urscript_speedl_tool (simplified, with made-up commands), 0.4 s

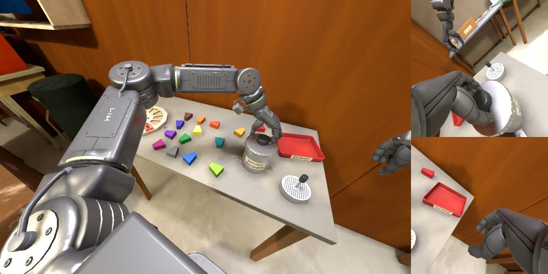R 447 288 210, 0 100 0, 53 0 85, 32, tips 13 17 104, 18 61 105, 3 62 105, -10 62 102, -23 64 92. L 195 324 342, 0 100 0, -91 0 42, 48, tips 13 -8 105, 17 -68 105, 3 -69 105, -10 -72 102, -22 -70 93. Base. Camera 466, 0 68 74, 100 0 0

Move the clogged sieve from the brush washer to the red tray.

right: speedl(in_tool([0.000, 0.000, 0.000, 0.00, 0.00, 0.00]), a=5)
right: rq_move(153)
right: set_thumb([0.000, 0.000, 0.000])
right: set_index([0.000, 0.000, 0.000])
right: set_middle([0.000, 0.000, 0.000])
right: set_ring([0.000, 0.000, 0.000])
right: set_little([0.000, 0.000, 0.000])
left: speedl(in_tool([0.001, 0.000, -0.001, -0.01, -0.02, -0.04]), a=5)
left: rq_move(151)
left: set_thumb([-0.001, -0.033, 0.001])
left: set_index([-0.002, 0.031, 0.000])
left: set_middle([0.000, 0.030, 0.000])
left: set_ring([0.000, 0.027, 0.000])
left: set_little([-0.001, 0.020, 0.000])
set_base([0.000, 0.000, 0.000])
